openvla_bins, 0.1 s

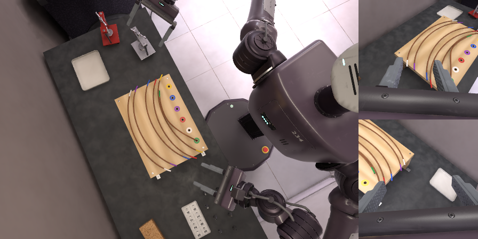R -111 -290 730, -56 67 50, -83 -48 -29, 110. L 69 171 672, -79 -23 57, 41 -89 21, 50. Camera 983, -1 -17 -98

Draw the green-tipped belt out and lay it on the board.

128 128 128 128 128 128 255 124 113 139 127 135 130 76
